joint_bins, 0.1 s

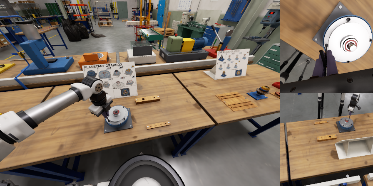R joints -107 108 86 126 73 82 -90, 526 254 144, 1 0 -100, 95 -32 1, 5. Torso joints 690. Base. Camera 252 13 607, 72 12 -68, 16 -99 0

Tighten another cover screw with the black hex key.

128 127 128 128 129 129 84 0 128 128 128 128
